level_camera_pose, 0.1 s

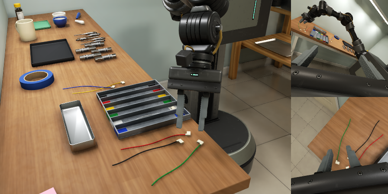R 86 358 485, -13 86 -49, -97 0 26, 36. L 581 167 906, -99 7 -11, -13 -36 92, 110. Camera 436, -2 51 86, 100 4 0
R521590371487586451403500526036 L645542476401507489487464592110

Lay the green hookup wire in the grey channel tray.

R523590368491585449402500518036
